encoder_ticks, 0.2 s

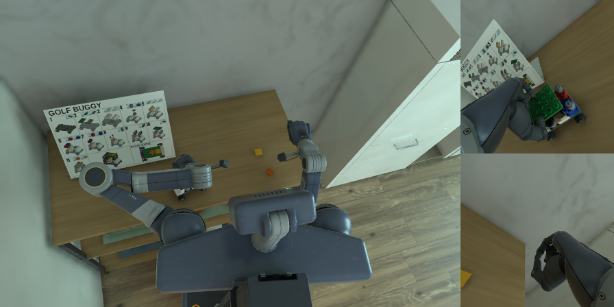R joints 15 24 -10 125 9 -82 -3, 521 -207 151, 50 0 -87, 86 9 50, 0, tips 17 40 106, 20 51 107, 7 44 67, -10 42 60, -22 40 55. L joints 52 99 -81 136 68 -103 103, 359 201 119, -3 6 -100, -92 -40 1, 29, tips 16 -18 107, 16 -79 108, 6 -45 63, -10 -42 56, -22 -42 51. Torso joints 430. Base. Camera -162 173 1268, 46 -11 -88, -6 -99 9
2215,2321,1929,3474,2154,1119,2009,0,17,40,106,20,51,107,7,44,67,-10,42,60,-22,40,55,2642,3179,1124,3600,2825,872,3218,29,16,-18,107,16,-79,108,6,-45,63,-10,-42,56,-22,-42,51,430,0,0,2048

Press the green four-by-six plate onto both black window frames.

2215,2320,1929,3475,2153,1119,2009,0,18,42,105,20,50,107,7,44,67,-10,42,60,-21,40,54,2623,3187,1114,3594,2830,862,3225,15,16,-23,106,17,-72,106,6,-45,63,-11,-42,57,-22,-42,51,430,0,0,2048
